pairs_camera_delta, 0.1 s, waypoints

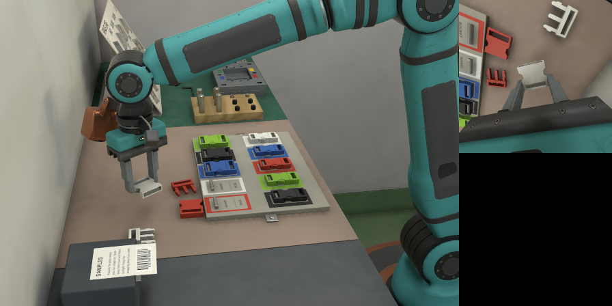R -179 57 1077, 1 89 46, -74 32 -59, 46. Camera 614, -1 -88 -47

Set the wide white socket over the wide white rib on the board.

position x=+108 y=-24 z=+36 rotation rx=-0.4 ry=-35.8 rz=-18.8 grip=-9
